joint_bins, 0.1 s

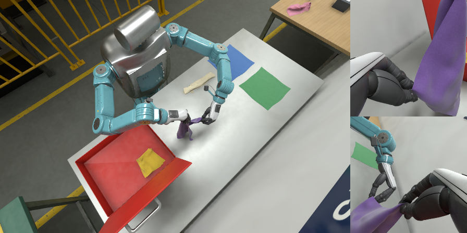R joints 100 32 -52 89 90 -73 -3, 588 -73 317, 15 25 -96, 50 82 29, 0, tips 16 48 123, 23 55 127, 4 44 124. L joints 90 32 -67 81 97 -57 20, 607 45 167, -26 -49 -83, -85 53 -5, 0, tips 12 -42 125, 21 -48 125, 6 -50 127. Torso joints 208. Base. Camera 800 -259 1039, -33 21 -92, 62 78 -4

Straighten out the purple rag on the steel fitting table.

129 128 125 130 119 129 140 1 128 128 128 128 128 128 128 128 128 132 133 125 133 121 130 136 0 128 128 128 128 128 128 128 128 128 128 128 128 128
